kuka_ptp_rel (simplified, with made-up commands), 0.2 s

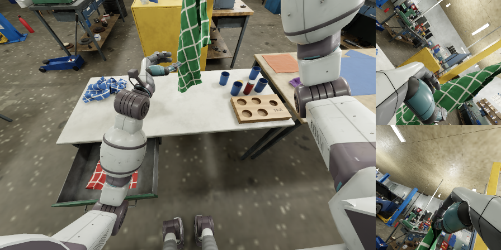R joints 85 33 -22 108 58 -49 11, 797 -96 1492, 66 55 -50, 39 32 86, 0, tips 20 55 153, 33 64 154, 5 64 156. L joints 33 12 -17 131 10 -48 98, 681 12 1162, 51 -86 -1, -86 -51 0, 51, tips 21 -22 153, 30 -93 155, 6 -93 154. Torso joints 491. Base. Camera 179 -7 1444, 55 -5 -84, -9 -100 0

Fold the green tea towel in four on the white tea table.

R: GRIP(0.1)
